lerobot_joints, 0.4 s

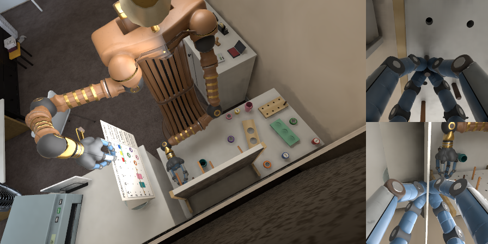R joints 96 104 -60 111 127 -106 -14, 440 -496 1351, 1 21 -98, 75 65 15, 3, tips 0 -10 178, 12 0 178, 0 12 178, -11 0 178. L joints -14 38 -82 79 -53 -88 52, 643 -297 929, 100 -5 2, 5 66 -75, 8, tips 0 14 179, 13 0 179, 0 -14 179, -14 1 179. Torso joints 354. Base. Camera 854 -187 2141, -43 7 -90, 48 86 -17
{"right_j1.pos": 95.7, "right_j2.pos": 104.1, "right_j3.pos": -59.7, "right_j4.pos": 111.0, "right_j5.pos": 126.8, "right_j6.pos": -105.7, "right_j7.pos": -13.9, "right_grip.pos": 1, "right_thumb_x.pos": 0.0, "right_thumb_y.pos": -10.4, "right_thumb_z.pos": 178.2, "right_index_x.pos": 12.2, "right_index_y.pos": 0.4, "right_index_z.pos": 178.3, "right_middle_x.pos": 0.5, "right_middle_y.pos": 11.8, "right_middle_z.pos": 178.5, "right_ring_x.pos": -11.1, "right_ring_y.pos": -0.2, "right_ring_z.pos": 178.1, "left_j1.pos": -14.3, "left_j2.pos": 38.2, "left_j3.pos": -81.8, "left_j4.pos": 79.3, "left_j5.pos": -53.4, "left_j6.pos": -88.3, "left_j7.pos": 52.2, "left_grip.pos": 4, "left_thumb_x.pos": 0.0, "left_thumb_y.pos": 13.9, "left_thumb_z.pos": 178.6, "left_index_x.pos": 13.3, "left_index_y.pos": 0.1, "left_index_z.pos": 179.1, "left_middle_x.pos": 0.0, "left_middle_y.pos": -13.5, "left_middle_z.pos": 178.9, "left_ring_x.pos": -14.1, "left_ring_y.pos": 0.7, "left_ring_z.pos": 178.9, "t1.pos": 354.1, "forward.pos": 0.0, "left.pos": 0.0, "turn_left.pos": 0.0}

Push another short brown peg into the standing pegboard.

{"right_j1.pos": 95.7, "right_j2.pos": 104.1, "right_j3.pos": -59.6, "right_j4.pos": 111.0, "right_j5.pos": 126.9, "right_j6.pos": -105.8, "right_j7.pos": -13.9, "right_grip.pos": 0, "right_thumb_x.pos": -1.0, "right_thumb_y.pos": 7.2, "right_thumb_z.pos": 166.6, "right_index_x.pos": -4.9, "right_index_y.pos": -10.6, "right_index_z.pos": 167.2, "right_middle_x.pos": -8.5, "right_middle_y.pos": -7.1, "right_middle_z.pos": 166.5, "right_ring_x.pos": 8.9, "right_ring_y.pos": 4.9, "right_ring_z.pos": 165.1, "left_j1.pos": -14.4, "left_j2.pos": 38.7, "left_j3.pos": -81.2, "left_j4.pos": 78.4, "left_j5.pos": -53.0, "left_j6.pos": -87.4, "left_j7.pos": 52.5, "left_grip.pos": 0, "left_thumb_x.pos": 0.0, "left_thumb_y.pos": 10.6, "left_thumb_z.pos": 176.6, "left_index_x.pos": 7.2, "left_index_y.pos": -0.2, "left_index_z.pos": 175.9, "left_middle_x.pos": 0.2, "left_middle_y.pos": -7.7, "left_middle_z.pos": 175.7, "left_ring_x.pos": -8.9, "left_ring_y.pos": 0.4, "left_ring_z.pos": 175.8, "t1.pos": 354.2, "forward.pos": 0.0, "left.pos": 0.0, "turn_left.pos": 0.0}
